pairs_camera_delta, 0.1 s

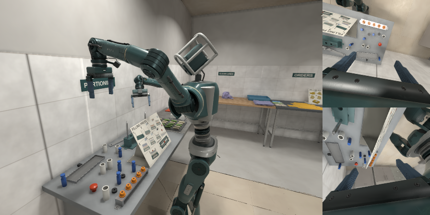R -148 -19 1136, 13 95 -28, 99 -10 14, 110. L -277 -65 714, -1 97 25, -39 23 -89, 110. Base. Camera 638, 1 -97 -25

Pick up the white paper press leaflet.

R: position x=-1 y=+29 z=+11 rotation rx=-5.3 ry=+18.6 rz=-7.0 | L: position x=+0 y=+0 z=+0 | base forward=+0 left=+0 turn_left=+0.0
